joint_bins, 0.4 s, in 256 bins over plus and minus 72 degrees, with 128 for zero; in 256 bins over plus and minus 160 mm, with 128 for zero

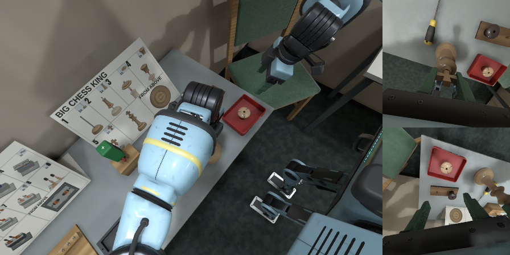R joints 112 35 -85 128 -103 85 -114, 414 -75 252, 30 17 -94, -46 89 1, 72. L joints -53 141 73 114 99 -79 -102, 437 162 221, 1 0 -100, 11 -99 0, 39. Torso joints 455. Base. Camera 298 295 762, 33 -21 -92, -75 -65 -12

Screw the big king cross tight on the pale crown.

128 128 128 128 128 128 128 167 128 128 128 128 128 128 128 153 128 128 128 128
